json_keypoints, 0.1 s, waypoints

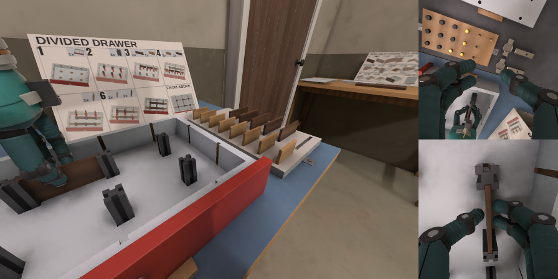R 451 79 34, 6 0 -100, 99 16 6, 10, tips 0 -14 145, 12 13 146, -12 13 147. L 393 366 234, 0 -1 -100, 91 41 0, 31, tips 0 25 145, 12 -23 147, -12 -23 147. Base. Head -30 30. Camera 186 -46 189, 75 -44 -50, -50 -86 0
{"right": {"points": [443.4, 79.1, 154.3, 435.8, 76.3, 33.6, 465.4, 81.1, 35.4], "thumb": [0.0, -13.7, 144.8], "index": [11.5, 13.4, 146.3], "middle": [-11.5, 13.3, 146.8]}, "left": {"points": [392.5, 367.0, 354.5, 415.7, 376.6, 234.4, 369.4, 356.0, 234.5], "thumb": [0.0, 24.6, 145.4], "index": [11.5, -23.3, 146.8], "middle": [-11.5, -23.0, 146.7]}, "base": [0.0, 0.0, 0.000], "head": [-0.528, 0.524]}

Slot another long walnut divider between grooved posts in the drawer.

{"right": {"points": [443.6, 78.4, 169.0, 434.6, 75.4, 48.3, 467.0, 80.7, 50.2], "thumb": [0.0, -15.1, 144.8], "index": [11.5, 14.0, 146.3], "middle": [-11.5, 13.7, 146.8]}, "left": {"points": [393.4, 367.1, 354.4, 417.1, 376.9, 234.4, 369.7, 355.7, 234.5], "thumb": [0.0, 25.1, 145.4], "index": [11.5, -24.3, 146.8], "middle": [-11.5, -24.0, 146.6]}, "base": [0.2, -0.4, 0.000], "head": [-0.526, 0.524]}
